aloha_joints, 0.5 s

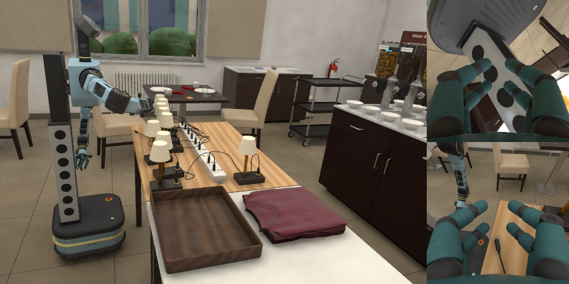R joints 67 74 -92 130 139 -38 7, 317 -56 944, -11 91 -40, 99 12 0, 26, tips 18 -21 131, 19 21 131, -19 21 131, -19 -21 131. L joints -6 34 -97 34 7 50 -146, -26 223 473, -10 -77 -63, 66 -53 53, 17, tips 19 17 131, 19 -17 131, -19 -16 131, -19 17 131. Torso joints 666. Base. Camera 17 -1896 1465, 38 85 -36, 92 -39 7
[-0.097, 0.586, -1.698, 0.590, 0.116, 0.873, -2.548, 0.15, 0.019, 0.017, 0.131, 0.019, -0.017, 0.131, -0.019, -0.016, 0.131, -0.019, 0.017, 0.131, 1.175, 1.296, -1.605, 2.266, 2.433, -0.655, 0.127, 0.23, 0.018, -0.021, 0.131, 0.019, 0.021, 0.131, -0.019, 0.021, 0.131, -0.019, -0.021, 0.131, 0.666, 0.000, 0.000, 0.000]

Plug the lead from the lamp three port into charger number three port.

[-0.096, 0.590, -1.698, 0.597, 0.116, 0.872, -2.548, 0.16, 0.019, 0.016, 0.131, 0.019, -0.017, 0.131, -0.019, -0.017, 0.131, -0.019, 0.017, 0.131, 0.917, 1.181, -1.607, 2.057, 2.604, -0.632, -0.275, 0.23, 0.018, -0.022, 0.131, 0.019, 0.021, 0.131, -0.019, 0.022, 0.131, -0.019, -0.021, 0.131, 0.666, 0.000, 0.000, 0.000]
